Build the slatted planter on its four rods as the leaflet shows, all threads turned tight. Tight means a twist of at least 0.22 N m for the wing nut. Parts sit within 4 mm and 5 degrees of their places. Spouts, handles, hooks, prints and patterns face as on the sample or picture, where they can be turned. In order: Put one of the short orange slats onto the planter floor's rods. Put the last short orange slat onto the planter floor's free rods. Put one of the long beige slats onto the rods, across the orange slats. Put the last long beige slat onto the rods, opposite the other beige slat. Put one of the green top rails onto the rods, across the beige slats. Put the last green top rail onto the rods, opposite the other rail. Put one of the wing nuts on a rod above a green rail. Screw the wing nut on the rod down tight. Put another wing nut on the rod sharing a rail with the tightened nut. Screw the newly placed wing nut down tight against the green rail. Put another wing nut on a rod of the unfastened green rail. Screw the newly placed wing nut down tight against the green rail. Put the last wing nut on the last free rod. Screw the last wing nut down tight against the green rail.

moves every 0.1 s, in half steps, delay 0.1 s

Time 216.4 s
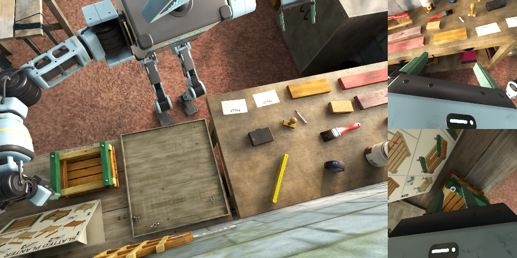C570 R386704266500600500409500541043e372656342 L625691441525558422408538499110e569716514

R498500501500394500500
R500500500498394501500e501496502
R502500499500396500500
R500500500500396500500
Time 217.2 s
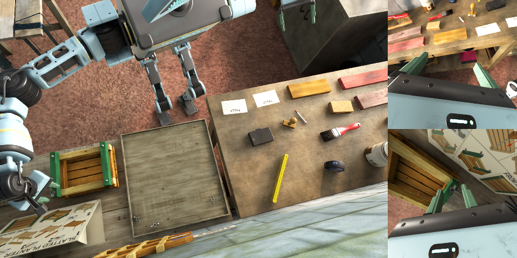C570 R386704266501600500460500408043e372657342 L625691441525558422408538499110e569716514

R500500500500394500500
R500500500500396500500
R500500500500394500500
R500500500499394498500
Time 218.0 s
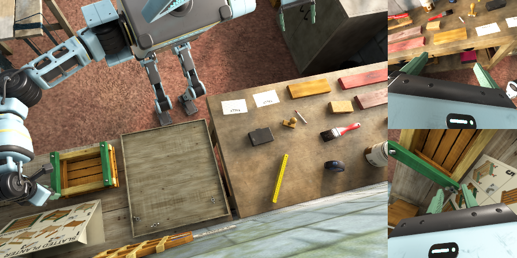C570 R386705266501600500591499458043e372656342 L625691441525558422408538499110e569716514

R500500500500496500500
R500500500500500500460
R500500500500500500460
R500500500500500500465
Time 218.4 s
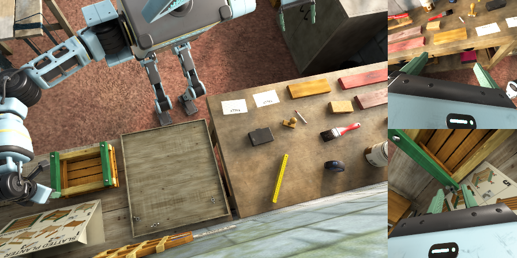C570 R386704266501600500595499468035e372656342 L625691441525558422408538499110e569716514

hold
hold
hold
R500500500500508500500
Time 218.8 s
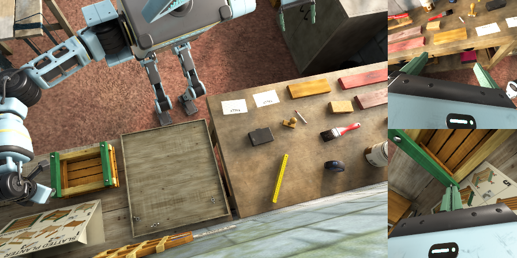C570 R386704266501600500595499468003e372656342 L625691441525558422408538499110e569716514

R500500500500544500500
R500500500500582500500
R500500500500600500500
R500500500500604500500
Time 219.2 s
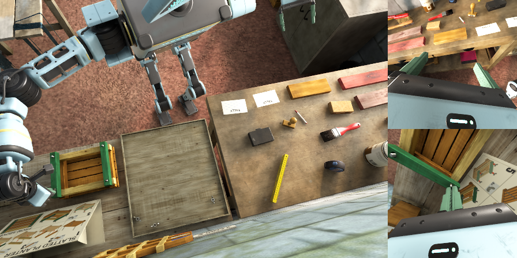C570 R386704266501600500580499440002e372656342 L625691441525558422408538499110e569716514

R500500500501604502500
R500500500503604501500e503496501
R500500500500604500500
R500500500500604500500
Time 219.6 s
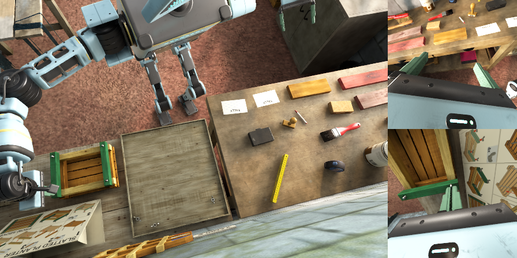C570 R386704266501600500515500401002e372656342 L625691441525558422408538499110e569716514

R500500500500604500500
R500500500500604500500
R500500500502602499500e503496501
R500500500502604499500
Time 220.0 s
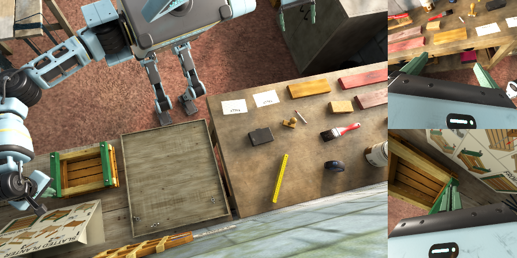C570 R386704266500600499441500419002e372657342 L625691441525558422408538499110e569716514

R500500500500604500500
R500500500501604502500
R500500500503604501500
R500500500503604501500e502494499 Le501500502
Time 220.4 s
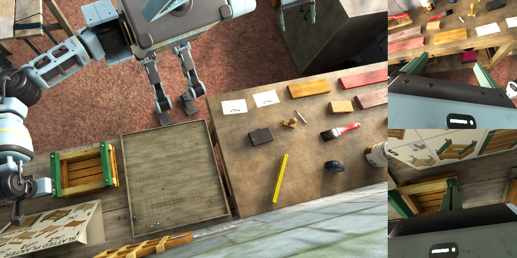C570 R386704266501600499401500484002e372657342 L625691441525558422408538499110e569716514

R500500500503604501500
R501500502502604499500
R501500502502604499500
R501500502502604499500
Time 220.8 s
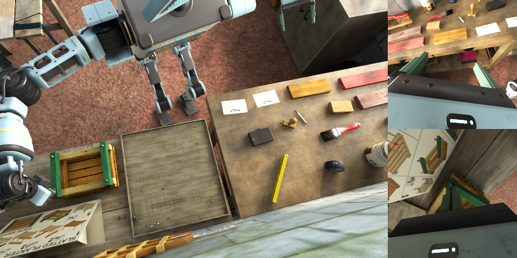C570 R386704266500600499419501558002e372656342 L625691441525558422408538499110e569716514

R500500500502604499500
R500500500503604498500e503494498 Le500502500
R500500500502604499500
R501500502501606497500
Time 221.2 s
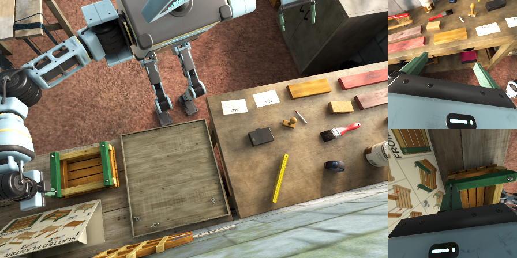C570 R386704266499600499482500598002e372656342 L625691441525558422408538499110e569716514

R501500502501604497500
R500500500501604497500
R500500500501604497500
R500500500499596498500e499496503
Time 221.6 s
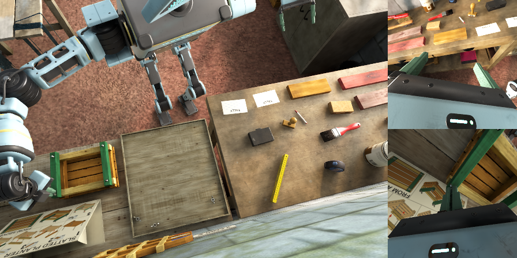C570 R386704266500600500557500582002e372656342 L625691441525558422408538499110e569716514

R500500500499560498500
R500500500499522498540
R500500500500504500540
R500500500500500500534
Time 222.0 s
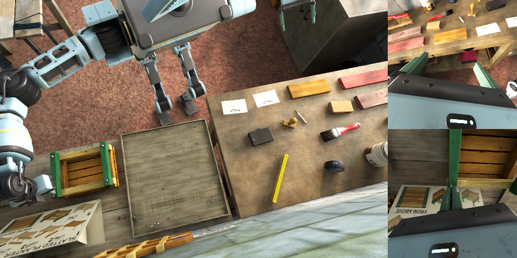C570 R386704266500600500588500548009e372656342 L625691441525558422408538499110e569716514

hold
hold
hold
hold
hold
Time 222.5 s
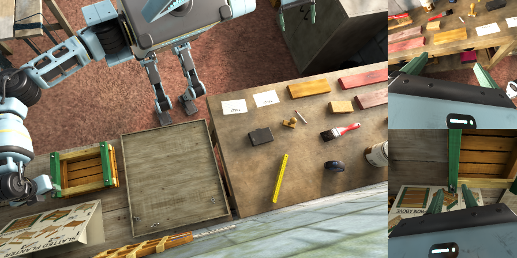C570 R386704266500600500588500548043e372656342 L625691441525558422408538499110e569716514

R500500500499456498500
R500500500499410498500
R500500500500392500500
R500500500500390500500
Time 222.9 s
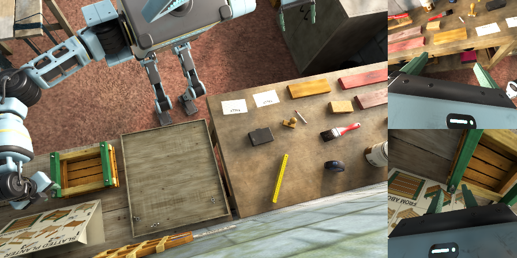C570 R386704266501600500560499580043e372656342 L625691441525558422408538499110e569716514

R502500499500392500500
R500502500498392501500e501496502
R500500500497390499500
R500498500499392498500
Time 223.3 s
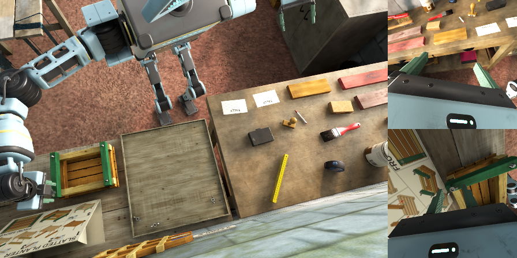C570 R386705266500600500483500599043e372656342 L625691441525558422408538499110e569716514

R500500500500392500500
R500502500500392500500
R500500500500392500500
R500500500500392500500e501496502
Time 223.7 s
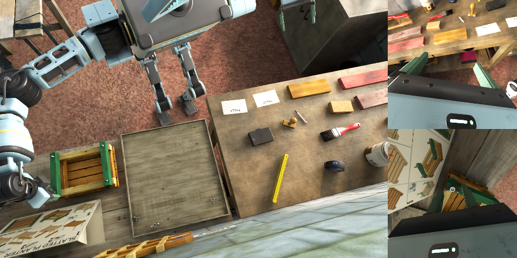C570 R386705266500600500417500556043e372657342 L625691441525558422408538499110e569716514

R501500502499390498500
R500500500499392498500
R500502500500392500500
R502500499498392501500
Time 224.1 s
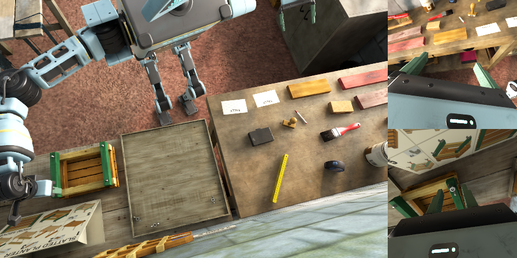C570 R386705266500600500402500478043e372656342 L625691441525558422408538499110e568716514

R502500499499390498500
R500500500499392498500e500494500 Le501500502
R500500500500392500500
R500498500500398500500
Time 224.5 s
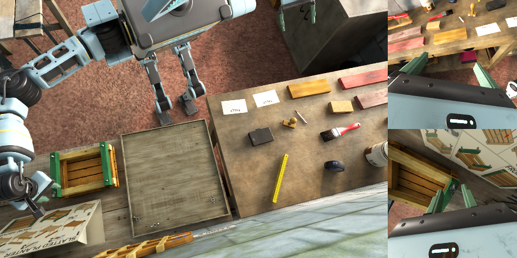C570 R386705266500600500449500414043e372656342 L625691441525558422408538499110e569716514

R500500500500436500500
hold
hold
R500500500500500500460
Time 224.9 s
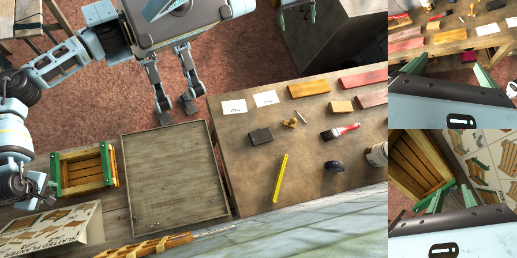C570 R386705266500600500485500401043e372656342 L625691441525558422408538499110e569716514

R500500500500500500460
R500500500500500500461
hold
hold
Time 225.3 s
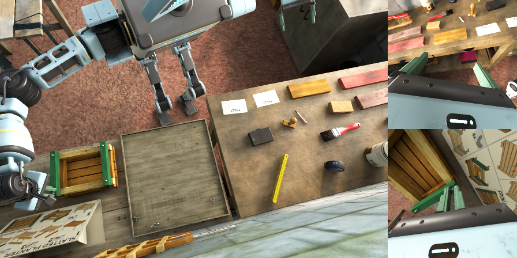C570 R386705266500600500486500401006e372656342 L625691441525558422408538499110e569716514

hold
R497500499500508500500
R497500499500546500500
R498500501500586500500
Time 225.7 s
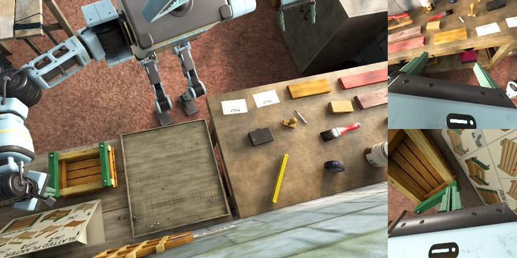C570 R386705266500600500479500402002e372656342 L625691441525558422408538499110e569716514

R501500502500604500500
R501500502500610500500
R501500502500610500500e503494501
R503500501501608502500
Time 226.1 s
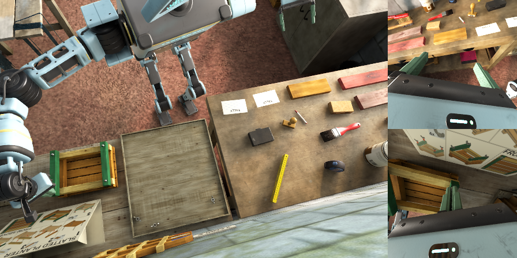C570 R386705266500600500417500445002e372657342 L625691441525558422408538499110e569716514

R503500501501608502500
R503500501502608499500
R501500502502610499500
R503500501503610501500
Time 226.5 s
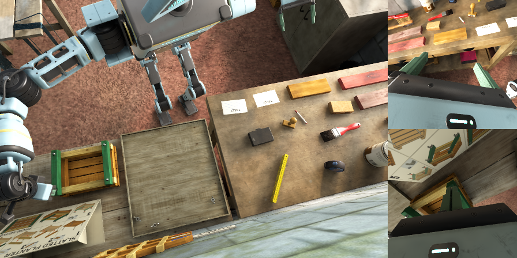C570 R386705266501600500403501522002e372656342 L625691441525558422408538499110e569716514

R503500501503608501500e502494499 Le500502500
R504500500500608500500
R503500501500608500500
R500500500502610499500
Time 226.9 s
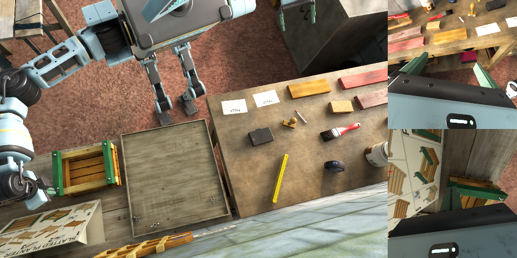C570 R386705266500600500449500586002e372656342 L625691441525558422408538499110e569716514

R502500499502610499500
R501500497500610500500
R501500497500608500500e503494501
R498500501502610499500
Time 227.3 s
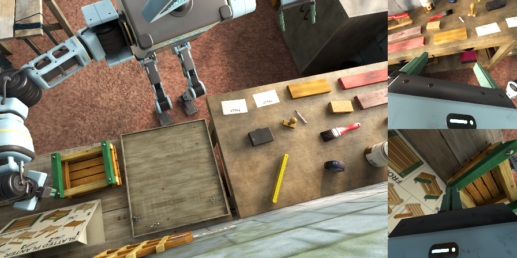C570 R386705266501600500528500596002e372657342 L625691441525558422408538499110e569716514

R497500499500610500500
R499500498501600502500
R499500498501564502500
R499500498500524500540
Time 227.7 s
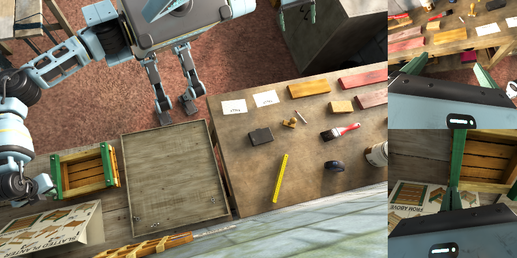C570 R386705266501600500586500551002e372656342 L625691441525558422408538499110e569716514

R497500499500504500540
R498500501502500499534
hold
hold
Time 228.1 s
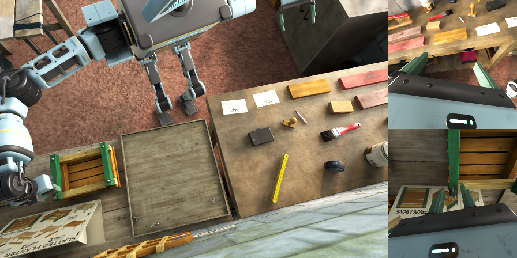C570 R386705266501600500588499547043e372656342 L625691441525558422408538499110e569716514

hold
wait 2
R507502493
R512502485498492501500
R510500489498456501500
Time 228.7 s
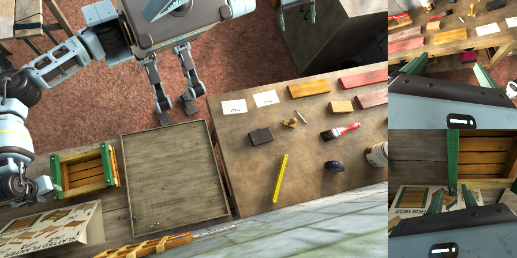C570 R387705265501600500588499548043e373656341 L625691441525558422408538499110e569716514

R504500495500416500500
R500500500500398500500e503496501
R500500500497394499500
R500498500497394499500
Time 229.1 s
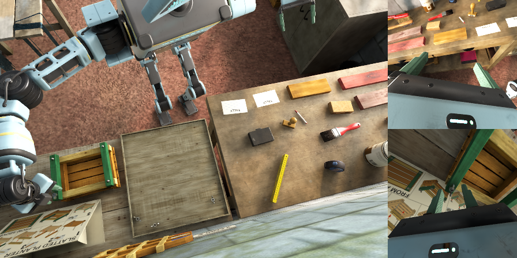C570 R388705264501600500545500589043e374656340 L625691441525558422408538499110e569716514

R500500500500394500500
R500500500500394500500
R500500500499394498500
R500500500497396499500e499496503
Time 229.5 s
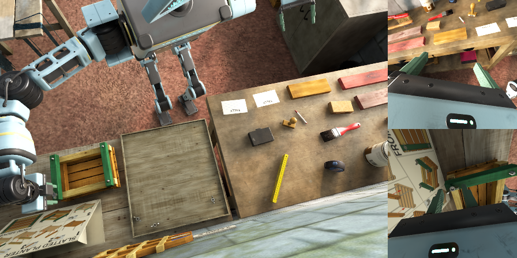C570 R388705264501600500468501595043e374656340 L625691441525558422408538499110e569716514

R500500500497394499500
R500500500497394499500
R498502501500396500500
R500500500500394500500
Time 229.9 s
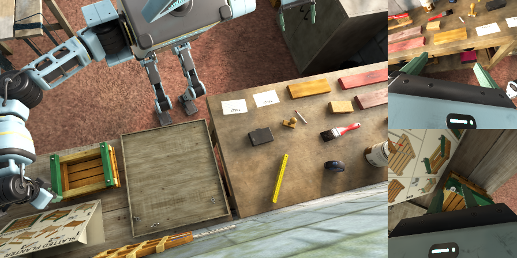C570 R388705264502600499410502544043e374656340 L625691441525558422408538499110e569716514

R502500499497394499500
R500500500497394499500e501496502
R500500500500394500500
R500498500500394500500
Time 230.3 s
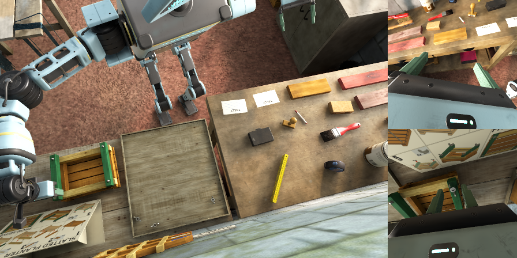C570 R388705264502600500406502467043e374656340 L625691441525558422408538499110e569716514

R500500500497394499500
R500500500497394499500
R500500500499394498500
R500500500500396500500e503494498
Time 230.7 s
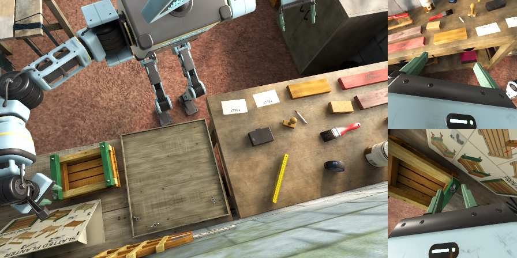C570 R388705264501600500458501409043e374656340 L625691441525558422408538499110e569716514

R500500500500396500500
R500500500499394498500
R498502501499394498500
R498500501497394499500
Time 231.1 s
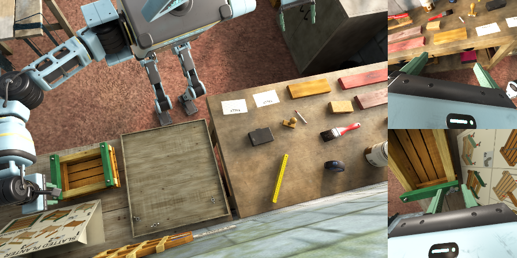C570 R388705264501600501534500406043e374656340 L625691441525558422408538499110e568716514

R500500500498394501500
R500500500498394501500e503496501
R500500500500402500500
R500500500499438498500
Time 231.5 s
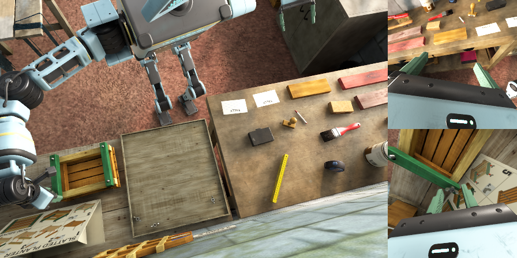C570 R388705264500600500591500458043e374656340 L625691441525558422408538499110e568716514

hold
hold
R500500500500500500460
R500500500500500500460
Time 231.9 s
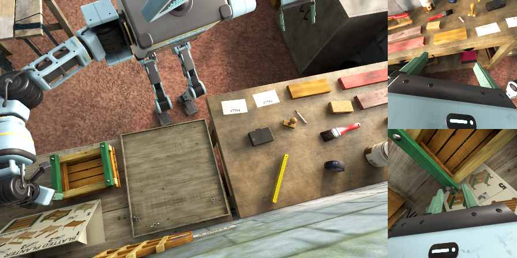C570 R388705264501600500597499475043e374656340 L625691441525558422408538499110e569716514

R500500500500500500464
hold
hold
hold
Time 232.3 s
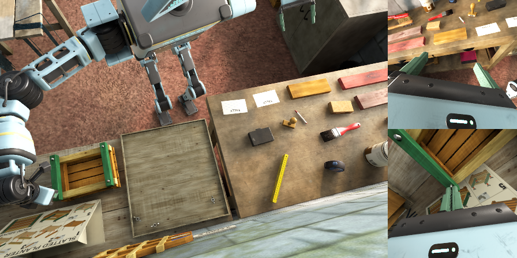C570 R388705264501600500597499475003e374656340 L625691441525558422408538499110e569716514

hold
R500506500
R500514500500506500500
R500514500501540502500
R500516500503574501500
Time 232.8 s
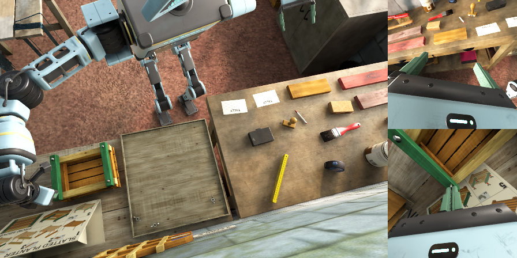C570 R388705264501600500595499470002e374656340 L625691441525558422408538499110e569716514

R500516500503592501500
R500516500503594501500
R500516500503596501500e498498501 Le501500502
R500516500502596499500e500496500
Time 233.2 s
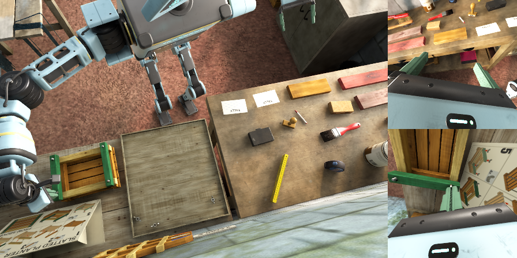C570 R388705264501600500557500418002e374657340 L625691441525558422408538499110e568716514

R500516500502596499500
R500516500503596498500
R501516502503596498500
R499516503503590498500
